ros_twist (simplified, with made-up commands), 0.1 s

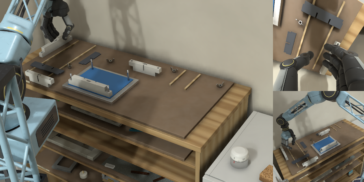R 871 188 121, -2 4 -100, 1 100 4, 29, tips 0 -27 176, 30 25 178, 0 25 178, -30 25 178. Camera -851 -687 1010, 80 25 -54, 25 -97 -6

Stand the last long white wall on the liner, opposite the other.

twist: {linear: {x: 0.172, y: 0.151, z: -0.003}, angular: {x: 0.04, y: 0.01, z: -0.81}}
gripper: {position: 0.029}
thumb: {thumb_x: 0.000, thumb_y: 0.000, thumb_z: 0.000}
index: {index_x: 0.000, index_y: 0.000, index_z: 0.000}
middle: {middle_x: 0.000, middle_y: 0.000, middle_z: 0.000}
ring: {ring_x: 0.000, ring_y: 0.000, ring_z: 0.000}
